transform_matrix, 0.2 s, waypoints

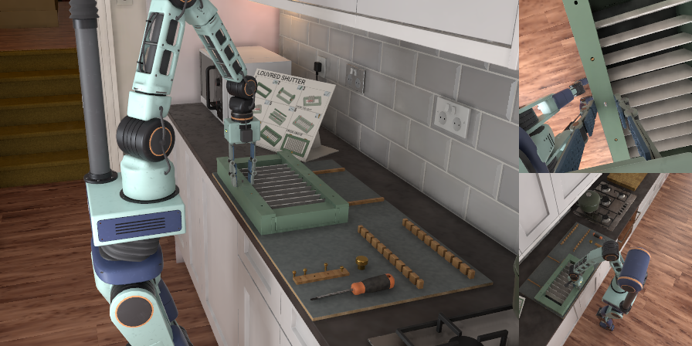R 328 165 81, 0 0 -100, 100 -1 0, 39. Base. Camera -135 -1335 712, 30 88 -36, 95 -32 1
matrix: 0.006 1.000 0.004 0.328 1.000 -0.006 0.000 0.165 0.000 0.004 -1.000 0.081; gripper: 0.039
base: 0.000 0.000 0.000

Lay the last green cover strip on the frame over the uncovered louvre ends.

matrix: 0.005 1.000 0.007 0.328 1.000 -0.005 -0.009 0.165 -0.009 0.007 -1.000 0.080; gripper: 0.052
